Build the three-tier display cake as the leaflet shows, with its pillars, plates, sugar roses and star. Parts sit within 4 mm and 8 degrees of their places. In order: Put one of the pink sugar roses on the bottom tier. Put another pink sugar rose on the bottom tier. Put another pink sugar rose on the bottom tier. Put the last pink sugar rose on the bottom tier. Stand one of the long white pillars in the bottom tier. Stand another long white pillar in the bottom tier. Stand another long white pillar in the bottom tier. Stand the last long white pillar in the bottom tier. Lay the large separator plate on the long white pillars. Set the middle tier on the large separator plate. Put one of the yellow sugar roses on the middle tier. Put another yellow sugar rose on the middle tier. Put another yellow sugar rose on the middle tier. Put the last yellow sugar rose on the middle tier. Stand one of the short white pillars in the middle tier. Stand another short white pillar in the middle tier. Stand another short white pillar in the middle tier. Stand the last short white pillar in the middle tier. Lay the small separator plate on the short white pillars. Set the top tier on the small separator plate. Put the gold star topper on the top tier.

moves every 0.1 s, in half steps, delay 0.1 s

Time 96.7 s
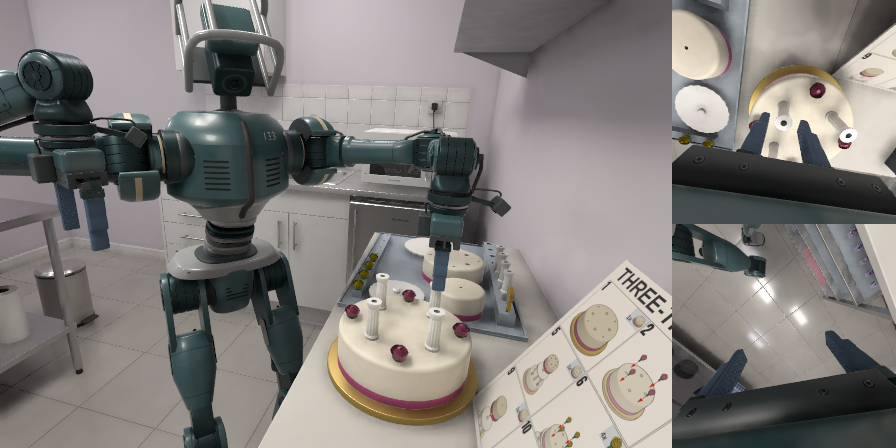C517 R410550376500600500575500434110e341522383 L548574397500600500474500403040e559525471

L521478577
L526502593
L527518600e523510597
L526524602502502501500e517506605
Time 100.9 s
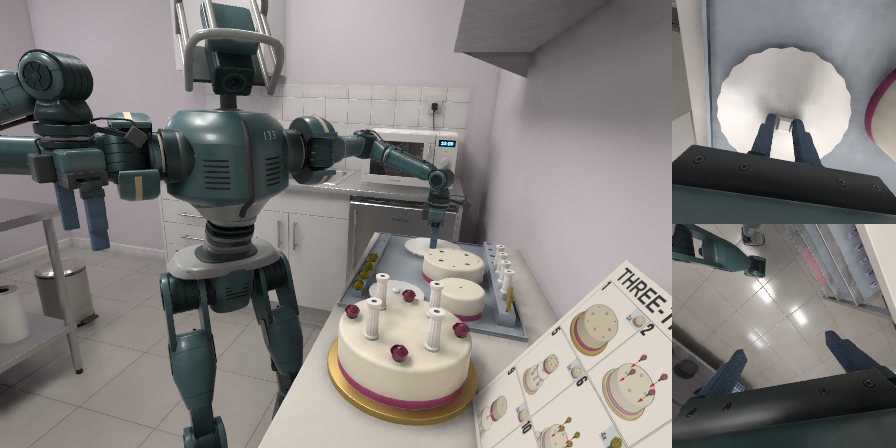C517 R410550377500600500575500434110e341522383 L582606528499600501471500404020e525531571

hold
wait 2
L500490500
L499474498
L496444493e490502505
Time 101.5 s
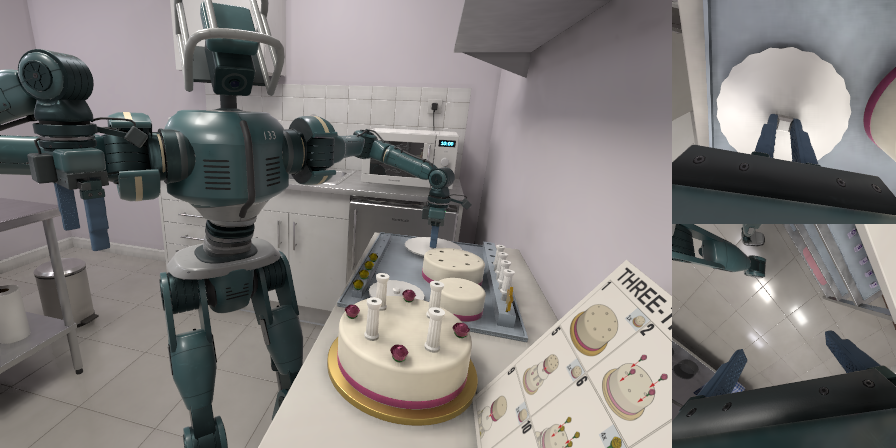C517 R410550377500600500575500434110e341522383 L582606528499600501471500404019e525531572

L492420483e493502504
L487412465
L482418449500500500500
L474436426
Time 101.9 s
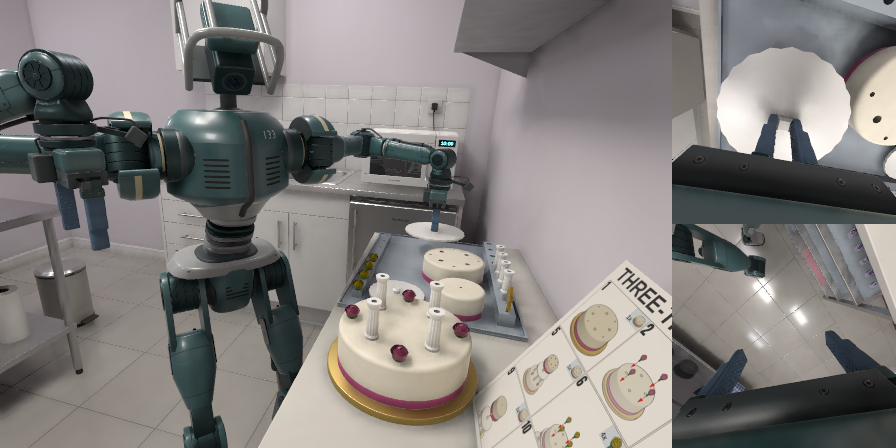C517 R410550377500600500575500434110e341522383 L580589522500600500472500404019e524531572

L468454411
L465472402e551504469
L465480400500498500500
L466482398
